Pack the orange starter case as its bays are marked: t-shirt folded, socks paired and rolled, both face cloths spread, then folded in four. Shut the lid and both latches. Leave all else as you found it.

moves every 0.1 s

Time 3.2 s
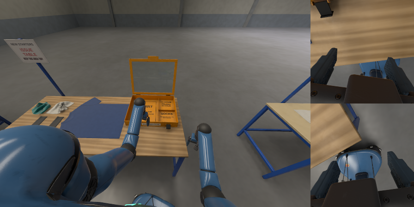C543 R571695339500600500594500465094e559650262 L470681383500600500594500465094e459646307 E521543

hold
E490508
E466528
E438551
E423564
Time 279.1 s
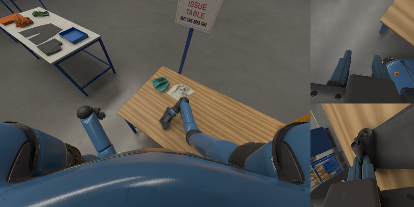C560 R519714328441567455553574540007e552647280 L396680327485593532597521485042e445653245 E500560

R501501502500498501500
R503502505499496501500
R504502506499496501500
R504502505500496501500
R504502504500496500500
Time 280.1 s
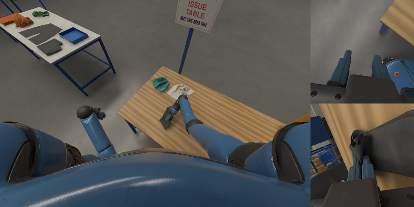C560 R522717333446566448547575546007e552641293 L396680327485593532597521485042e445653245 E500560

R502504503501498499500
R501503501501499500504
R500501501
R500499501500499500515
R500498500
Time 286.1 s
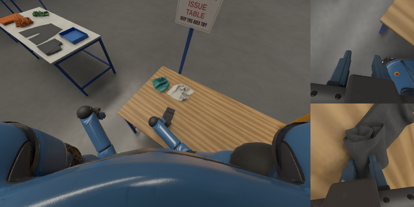C560 R519723326540589523577454544027e546653253 L397680328485593532597521485042e445653245 E500560

R501501501
hold
R500501500500500500500
R500501500500500500490
hold
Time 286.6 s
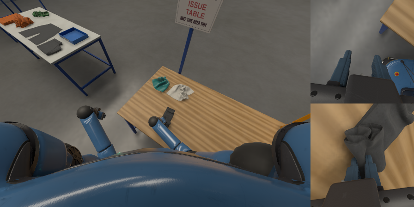C560 R519723326541588524577453543015e546653253 L396680328485593533597521485042e445653245 E500560

R500502499500500500496
hold
R500502500499500500496
R500502500499500500490
hold
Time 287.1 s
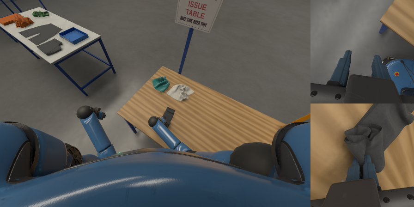C560 R519722326541588524577453543010e546653253 L396680328485593533597521485042e445653245 E500560

R501502499499499501495
R501502499499499501495
R500502500500500500495
hold
hold
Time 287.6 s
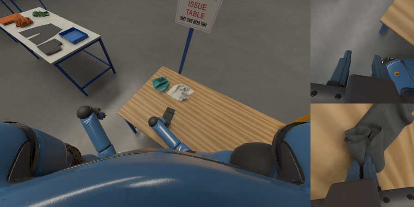C560 R519722326541588524577452543010e546653253 L396680328485593533597521485042e445653245 E500560

hold
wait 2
R492501495499500501500
R484501490
R482500489498500501500
R483500490497500502500
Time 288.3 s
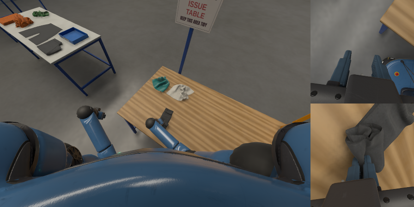C560 R513722322540589523577454544010e545653253 L396680328485593532597521485042e445653245 E500560

R485499491497500503500
R487498493498500503500
R489498494498500503500
R491497495498500504500
R494497497497500504500
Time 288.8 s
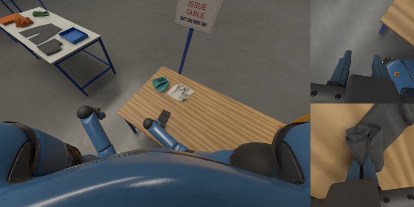C560 R507721319534592520580460546010e544653254 L396680327485593532597521485042e445653245 E500560

R497497499497500504500
R499496500497500506500
R501495501496499507500
R503495502495498509500
R505494503494498510500
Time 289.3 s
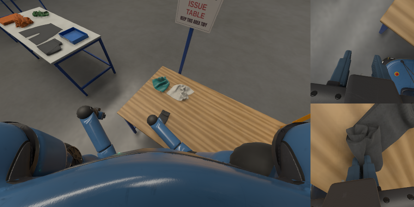C560 R507718320522597512583475550010e546653252 L396680327485593532597521485042e445653245 E500560

R506493504493497512500
R506493505493497512500
R505494505492496512500
R505495504492496512500
R505496504492496512500
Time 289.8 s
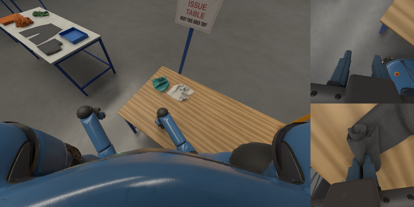C560 R510715322499600499582502557010e548653252 L396680327485593532597521485042e445653245 E500560

R505497504492496511500
R505497505491496511500
R504496505491495512500
R504497505491495512500
R504498505491495511500
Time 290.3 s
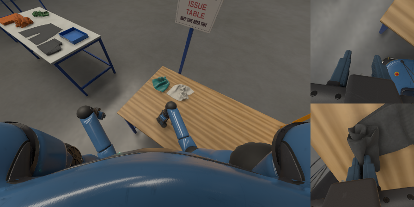C560 R513714325480597483574526561010e548653258 L396680327485593532597521485042e445653245 E500560

R505498505490495510500
R505498505490494510500
R504498505491494510500
R504499505492495509500
R505499505492495508500
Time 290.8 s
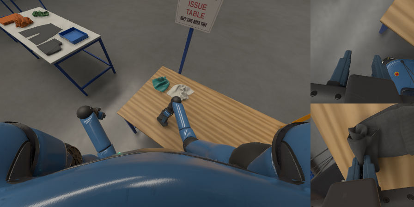C560 R515713327465587465561550562009e548650270 L396680327485593532597521485042e445653245 E500560

R505500505492495507500
R505500505493495507500
R505501505493495507500
R505501505493495506500
R505501505493495505500
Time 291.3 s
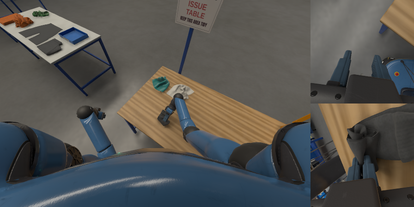C560 R518714330458575448547567558009e548645284 L396680327485593532597521485042e445653245 E500560

R504502505493494505500
R504502505494495505500
R503501503
hold
R500500500500499500500
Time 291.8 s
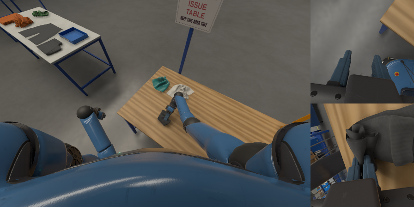C560 R520714332458569441540573556009e549640294 L396680327485593532597521485042e445653244 E500560

hold
hold
R500500499
hold
hold
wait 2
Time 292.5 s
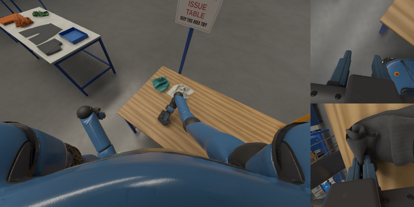C560 R520714332458569441540573556009e549639295 L396680327485593532597521485042e445653245 E500560

hold
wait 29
R499499503
R497500506500499500500
R497500507501498499500
R498501507501498499500
